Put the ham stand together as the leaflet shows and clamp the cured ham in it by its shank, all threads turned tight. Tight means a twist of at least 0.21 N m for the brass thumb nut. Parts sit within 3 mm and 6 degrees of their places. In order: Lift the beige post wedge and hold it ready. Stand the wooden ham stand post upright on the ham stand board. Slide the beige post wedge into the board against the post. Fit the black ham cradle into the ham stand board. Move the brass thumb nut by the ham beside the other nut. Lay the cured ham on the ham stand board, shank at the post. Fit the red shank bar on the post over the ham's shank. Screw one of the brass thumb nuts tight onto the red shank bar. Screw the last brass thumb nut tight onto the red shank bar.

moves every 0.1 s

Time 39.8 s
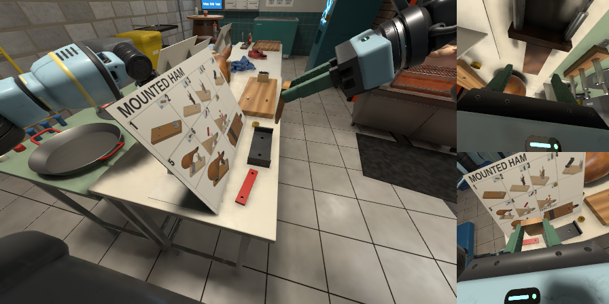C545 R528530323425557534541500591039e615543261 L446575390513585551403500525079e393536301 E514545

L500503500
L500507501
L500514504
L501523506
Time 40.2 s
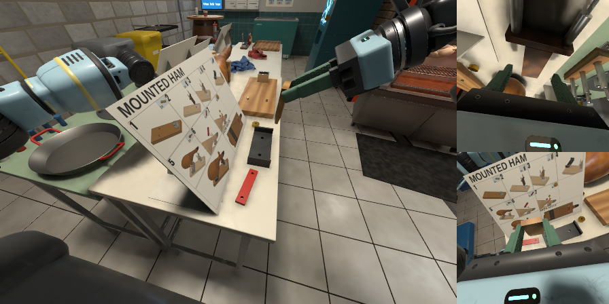C545 R528530323425557534541500591039e615543261 L446578391513585551403500525079e393538301 E514545

L502527507
L501526506
L501520505e504505502
L501513503
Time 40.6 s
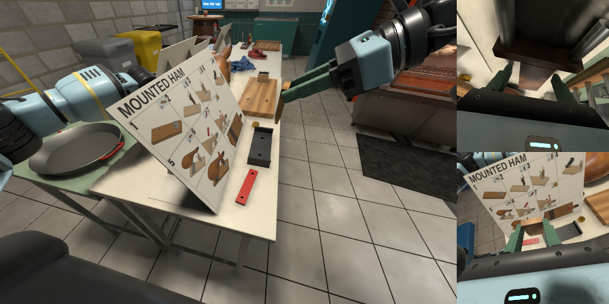C545 R528530323425557534541500591039e615543260 L447590394513585551403500525079e395542302 E514545

L501506501
hold
hold
L499500500500500500460
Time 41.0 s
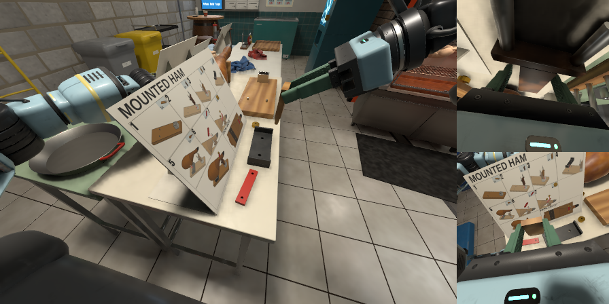C545 R528530323425557534541500591039e615543260 L447591394513585551403500525079e396543303 E514545

L499500500500500500460
L500500501500500500460
L500500501500500500460
L500500500500500500490
L500500500500500500490
L500500500500500500490
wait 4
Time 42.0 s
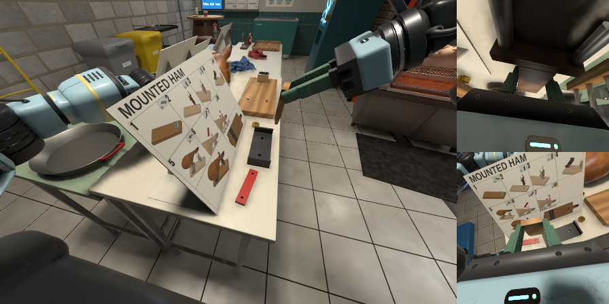C545 R528530323425557534541500591039e615543260 L447591394513585551403500526049e396543303 E514545

L500496500
L500491499500500499500
L500480496500499498500
L499470492498498496500
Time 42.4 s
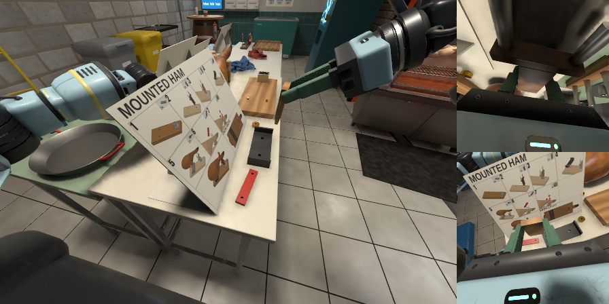C545 R528530323425557534541500591039e615543260 L447587394514585551403501525049e395541302 E514545

L499460487496497494500
L499455482495495492500
L499452479494494491500e489481492
L500452478493494490500e492481493
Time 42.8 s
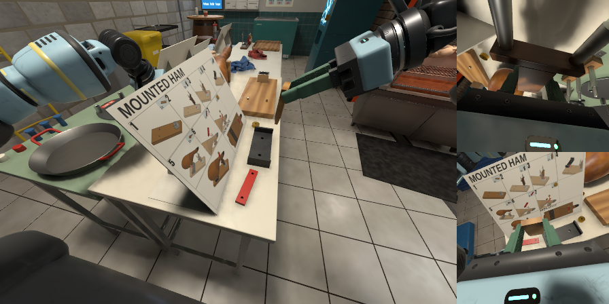C545 R528530323425557534541500591039e615543260 L446566385522586545403516517049e391535299 E514545

L501452478492494489500e495483495
L503452478491493489500e498483496
L504452478490492489500e500482496
L506451477489492488500
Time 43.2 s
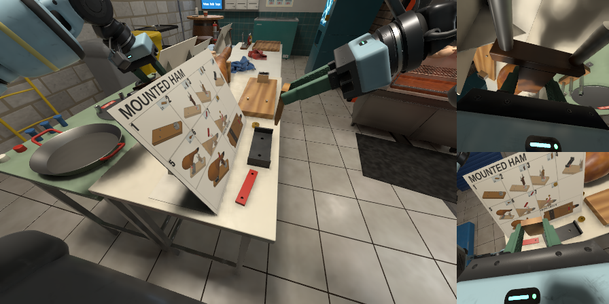C545 R528531323425557534541500591039e615543260 L447548377530588538405531505049e389528297 E514545

L509451476488492488500
L511452476487491488500
L514454476485490487500
R500500500 L517455476483490487500e514478501
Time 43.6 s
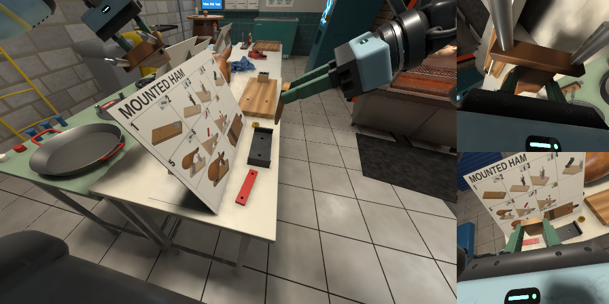C545 R528531323425557534541500591039e615543260 L452525365544587523415549481049e392520297 E514545

L522456475481489487500
L527458474479488486500
L532464474476487486500
L537469474473487487500
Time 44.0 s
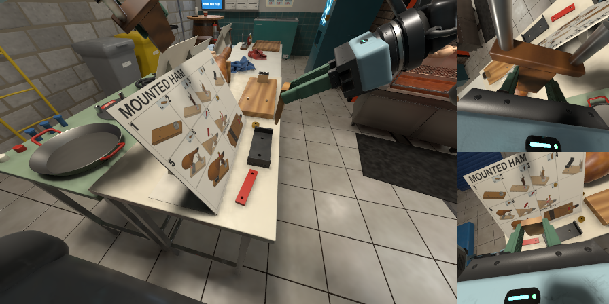C545 R528531323425557534541500591039e615543260 L465508354559581504432552449049e400512299 E514545

L542476474470487488500e521491505
L546482474469487489500
L547491475469488490500
L548498475468490492500
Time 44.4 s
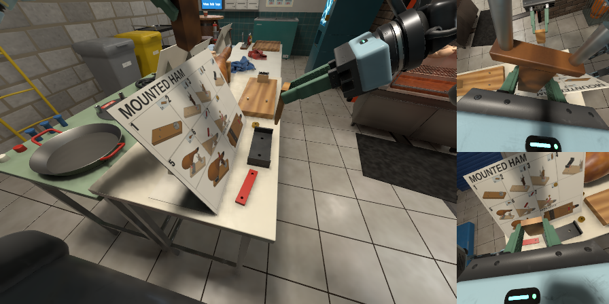C545 R528531323425557534541500591039e615543261 L485502343571567481451529418049e409511302 E514545

L544504478470492494500e510513508
L539507480474494495500e506511506
L527506486482496497500
L516505492489497499500
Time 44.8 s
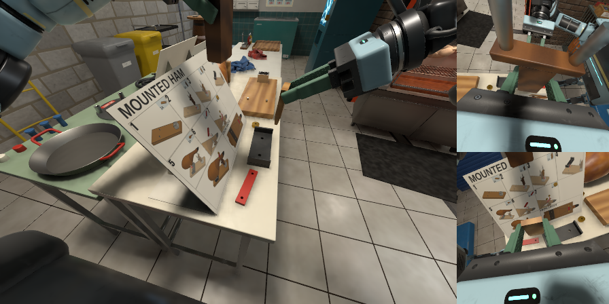C545 R528531323425557534541500591039e615543260 L499504335577555467459502409049e413515305 E514545

L507502496495498499500
hold
hold
hold
hold
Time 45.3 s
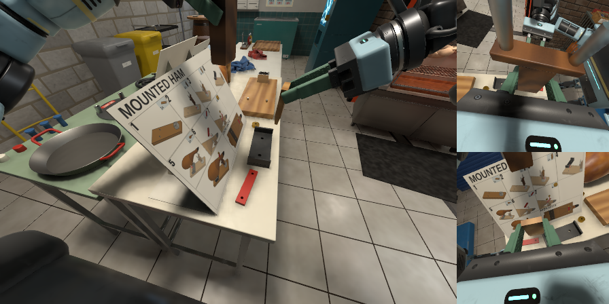C545 R528531323425557534541500591039e615543260 L500505334578553466460500408049e413516305 E514545

B500499502
B500496505
R500500500 B500493508
B500491511
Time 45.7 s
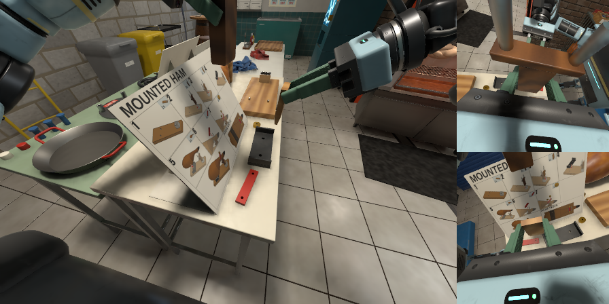C545 R528531323425557534541500591039e615543260 L500505334578553466460500408049e413516306 E514545

B499489515
B499486518
B500484521
B500482524
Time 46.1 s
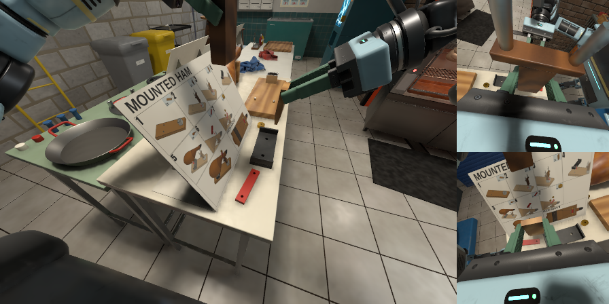C545 R528531323425557534541500591039e615543260 L500504334578553466460500408049e413516306 E514545

L501500501 B499479527
B499477530
B500475533
B500473535
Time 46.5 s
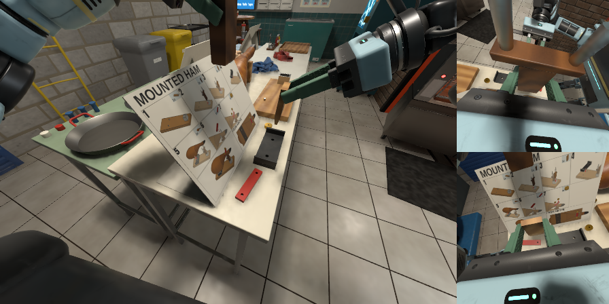C545 R528531323425557534541500591039e615543259 L500505335578553466460500408049e413516307 E514545

B500471537
B500469540
B500468542
B499467544
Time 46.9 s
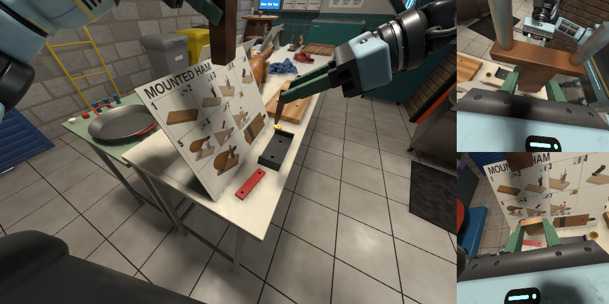C545 R528531323425557534541500591039e614543259 L500505335578553466460500408049e413516307 E514545

B499465546
B500464547
B500463548
B500462549
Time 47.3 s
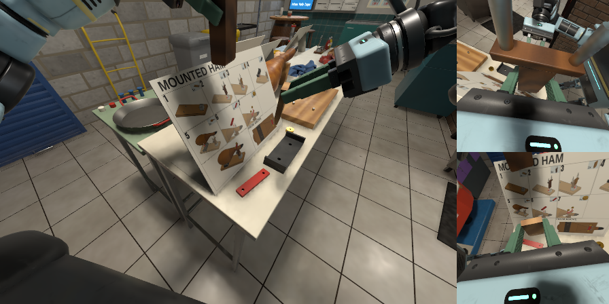C545 R528531323425557534541500591039e614543259 L500505335578553466460500408049e413516307 E514545

B500461551
B500460552
B500460552
B500460552
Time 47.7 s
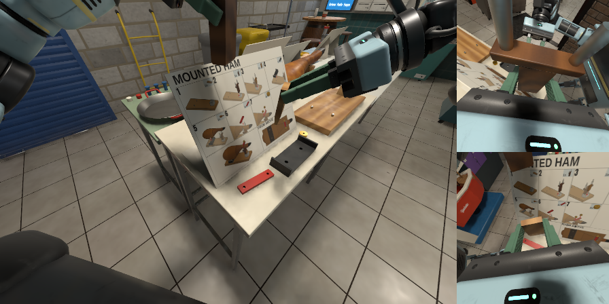C545 R528531323425557534541500591039e614543259 L500505335578553466460500408049e413516308 E514545

B500460552
B500461552
B500461552
B500461551
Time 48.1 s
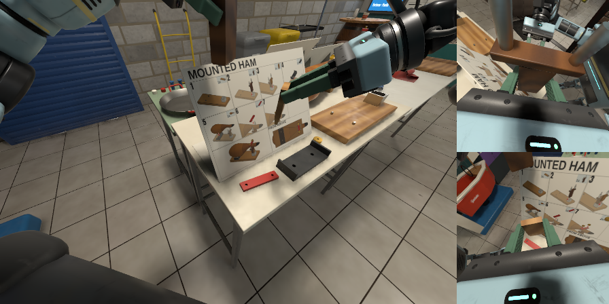C545 R528531323425557534541500591039e614543259 L500505335578553466460500408049e413516308 E514545

B500461550
B500462549
B500463548
B500464547
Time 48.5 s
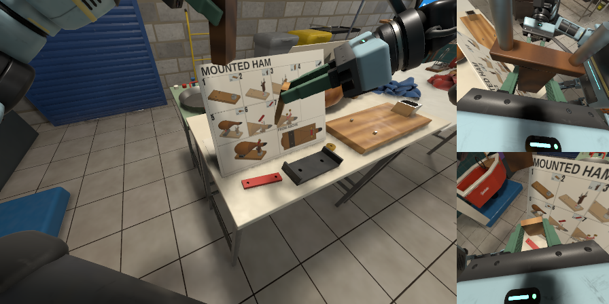C545 R528531323425557534541500591039e614543259 L500505335578553466460500408049e413516307 E514545

B500465545
B500467543
B500469541
B500470539
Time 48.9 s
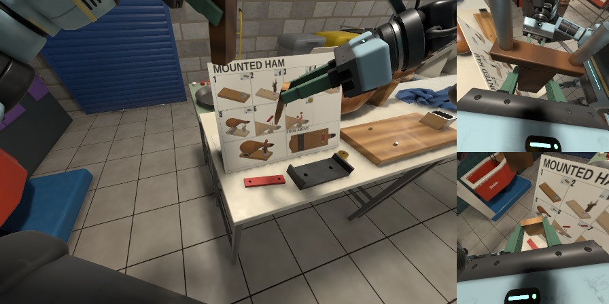C545 R528531323425557534541500591039e614543259 L500505335578553466460500408049e413516307 E514545

B500472537
B499474534
B499476532
B500478529
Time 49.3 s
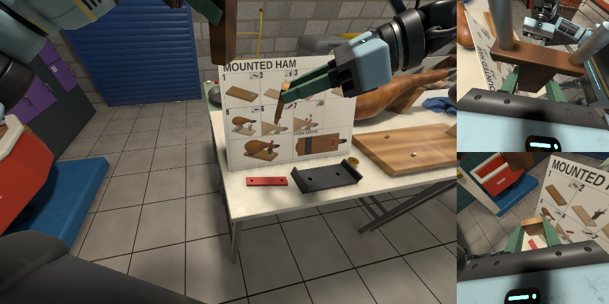C545 R528531323425557534541500591039e615543261 L500505335578553466460500408049e413516305 E514545

B500480526
B499482523
B499485520
B500488517
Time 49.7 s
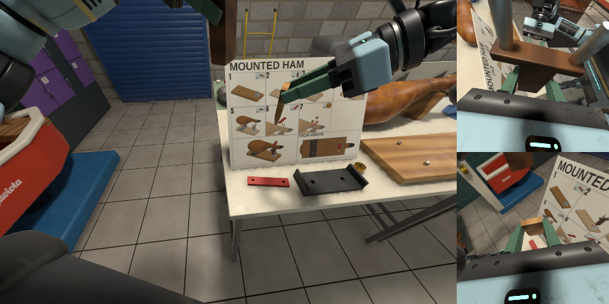C545 R528531323425557534541500591039e615543260 L500505335578553466460500408049e413516306 E514545

B500490513
B500492510
B500495507
hold
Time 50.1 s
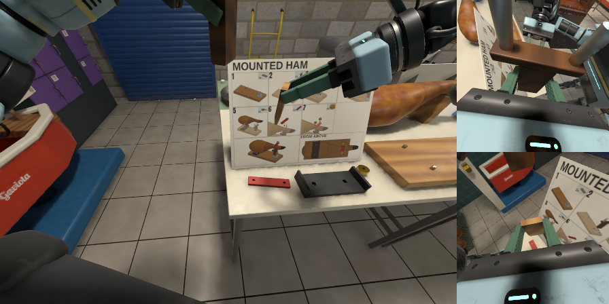C545 R528531323425557534541500591039e615543261 L500505335577553466460500408049e412516306 E514545

B500499501
B500498500
B500496501
B501495502
